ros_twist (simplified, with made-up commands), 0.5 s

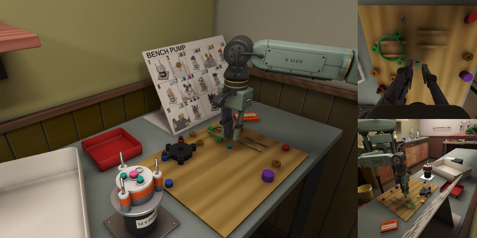R 739 -19 844, 0 0 -100, -93 -37 0, 21. Base. Camera 200 349 1237, 83 -31 -47, -36 -93 -2

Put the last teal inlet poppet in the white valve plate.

twist: {linear: {x: 0.001, y: -0.003, z: -0.010}, angular: {x: 0.00, y: 0.00, z: 0.00}}
gripper: {position: 0.021}
cmd_vel: {linear: {x: 0.000, y: 0.000}, angular: {z: 0.000}}
